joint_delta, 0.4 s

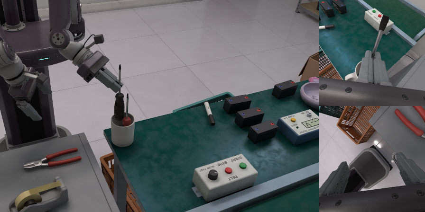R joints -16 27 8 106 37 42 112, 420 6 897, -7 40 -91, 81 -51 -28, 94. L joints -17 10 27 113 80 -49 146, 505 229 969, 63 58 -51, 68 -74 1, 5. Torso joints 616. Camera 1373 -101 1633, -68 38 -62, 43 90 8

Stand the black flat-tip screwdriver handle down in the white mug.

R500499500501500500500500 L498555568467427478615495
